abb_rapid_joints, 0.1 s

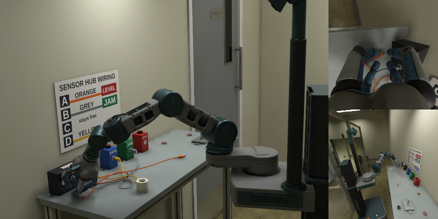R joints -10 -29 49 70 35 36 76, 756 250 42, 52 -18 -84, 33 -86 39, 34, tips 0 -26 158, 26 0 157, 0 26 158, -27 0 157. Torso joints 570. Base. Camera 35 1632 683, 24 -94 -22, -97 -24 -4
MoveAbsJ [-10.1,-29.0,49.4,70.2,35.0,36.0,76.3], vmax, fine, tool0;
g_MoveTo 33.5;
Set_thumb [0.0,-26.1,157.8];
Set_index [26.4,0.0,157.3];
Set_middle [0.0,26.4,157.6];
Set_ring [-26.5,0.0,157.4];
Set_torso [569.9];
Set_base [0.0,0.0,0.0];

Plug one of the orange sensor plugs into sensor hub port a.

MoveAbsJ [-10.0,-28.7,50.7,69.8,34.3,34.9,76.7], vmax, fine, tool0;
g_MoveTo 33.8;
Set_index [26.5,0.0,157.3];
Set_middle [0.0,26.7,157.5];
Set_ring [-26.6,0.0,157.4];
